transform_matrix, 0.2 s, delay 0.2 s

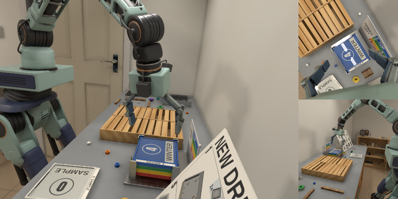R 591 -246 937, 13 19 -97, 96 -28 7, 138. Base. Camera 628 -742 1178, -11 95 -29, 99 14 7
matrix: 0.260 0.957 0.126 0.591 0.940 -0.281 0.193 -0.246 0.220 0.068 -0.973 0.937; gripper: 0.138
base: 0.000 0.000 0.000

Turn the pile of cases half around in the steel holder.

matrix: -0.015 1.000 0.020 0.605 1.000 0.015 -0.003 -0.254 -0.003 0.020 -1.000 0.891
